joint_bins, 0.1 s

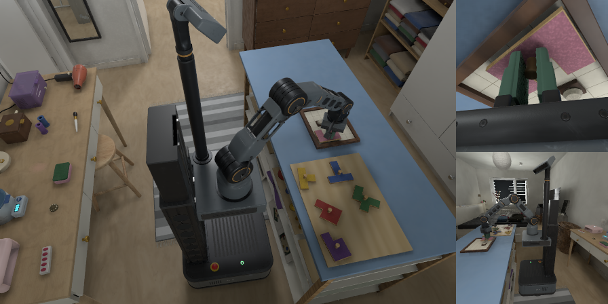R joints -21 34 93 -2 53 -41, 530 164 46, 1 -1 -100, -89 45 -1, 13. Torso joints 444. Base. Camera -7 -612 1070, 5 59 -81, 99 -13 -3

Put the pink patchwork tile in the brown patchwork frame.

128 129 128 128 127 128 0 128 128 128 128
